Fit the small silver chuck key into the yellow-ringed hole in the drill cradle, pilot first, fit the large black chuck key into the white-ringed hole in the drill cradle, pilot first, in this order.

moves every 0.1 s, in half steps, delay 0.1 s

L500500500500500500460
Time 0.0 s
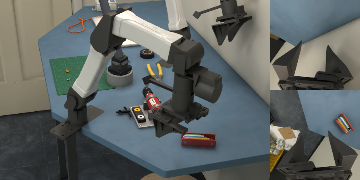C530 R526684509499600502560499580075 L588668629531586460563513577075

L492504499502502500460
L479510494506504503461
L458518487507508505500
L439526479511514508500
L422528470513518508500
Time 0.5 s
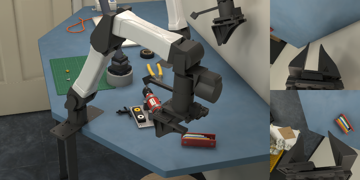C530 R526684509499600502560499580075 L583669626528587460566513574032

L407522462513522508500
L398520456515526507500
L398522458517526505500
L402516457516526501500
L400512454514528500500
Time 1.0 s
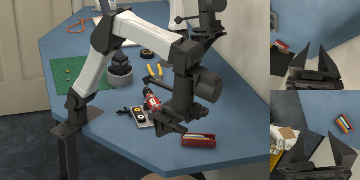C530 R526684509499600502560499580075 L557675613514593465581510558032

L396514454513528498500
L396520454513526498500
L396520454515526496500
L396518454515526494500
L404518459511526494500
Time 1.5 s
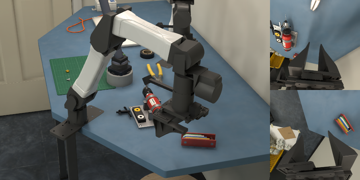C530 R526684509499600502560499580075 L534679601508595470592505540032

L419520466509522493500
L440518473509516493500
L457514480507512493500
L473508489505508495500
hold
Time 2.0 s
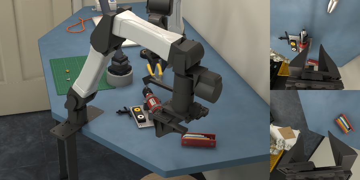C530 R526684509499600502560499580075 L518682594507597475597500524032

L496502497
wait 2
L496506497500500498500
L489512496498498498500
L477518490494496499500
L470522485492496501500
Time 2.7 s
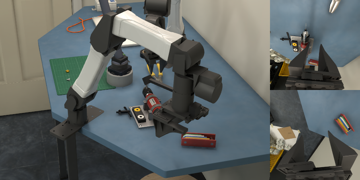C530 R526684509499600502560499580075 L516683593507596473597500524032

L469528482491496503500
L469532482491496503500
L476536486494496501500
L485538491
L493538495498498500500
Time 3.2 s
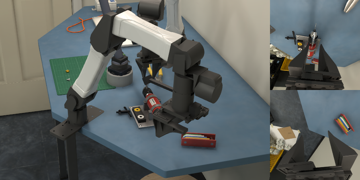C530 R526684509499600502560499580075 L509687589505594466596504526032

L496534497
L498530500
L498524498
L500520498
hold
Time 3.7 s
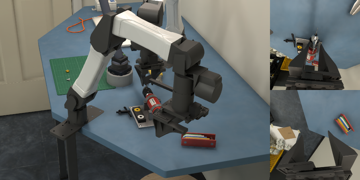C530 R526684509499600502560499580075 L509692588504594465596505526032

hold
L500512500502500498468
hold
hold
hold
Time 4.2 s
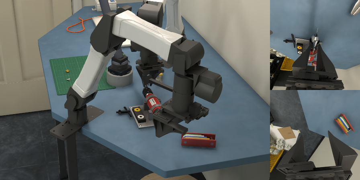C530 R526684509499600502560499580075 L508692588504594465596506526007

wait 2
L502506500
L500498500
L500484500500500500500
L498472498498498500500
L498474498
